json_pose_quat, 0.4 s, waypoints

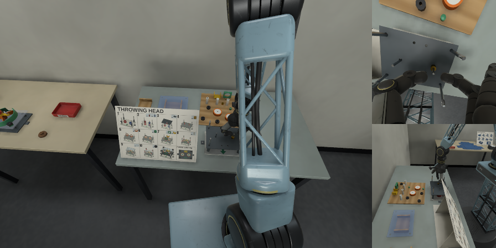R 526 -134 933, 1 -2 -100, -1 -100 2, 28, tips 0 -26 158, 30 124 158, 0 25 160, -30 124 158. Base. Camera 15 194 1714, 61 -8 -79, -12 -99 0
{"arm": {"position": [0.526, -0.134, 0.933], "rotation": [0.011, 1.000, -0.003, 0.005], "gripper": 0.028, "thumb": [0.000, -0.026, 0.158], "index": [0.030, 0.124, 0.158], "middle": [0.000, 0.025, 0.160], "ring": [-0.030, 0.124, 0.158]}, "base": [0.000, 0.000, 0.000]}

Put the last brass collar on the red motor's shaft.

{"arm": {"position": [0.567, -0.144, 0.989], "rotation": [0.011, 1.000, -0.004, 0.004], "gripper": 0.060, "thumb": [0.000, -0.045, 0.169], "index": [0.030, 0.125, 0.157], "middle": [0.000, 0.042, 0.171], "ring": [-0.030, 0.125, 0.157]}}
